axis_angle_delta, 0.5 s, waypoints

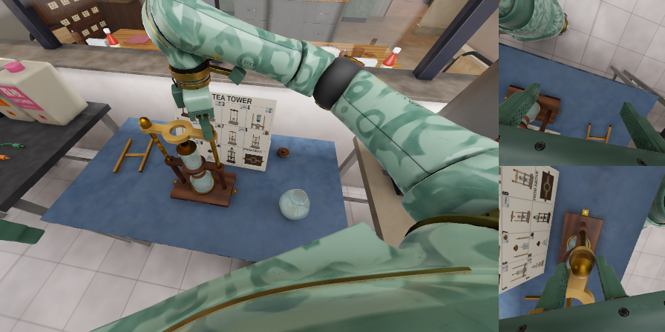R 466 -25 346, 2 0 -100, -100 6 -2, 38. L 317 324 373, 1 0 -100, 39 92 1, 110. Base. Camera 136 -23 635, 53 -18 -83, -33 -95 0

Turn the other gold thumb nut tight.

right position: -0.1 0.0 0.0; rotation: -0.02 0.02 1.00 14.9; gripper: 1.1
left position: 0.0 0.0 0.0; gripper: 11.0
base: 0.0 0.0 0.0
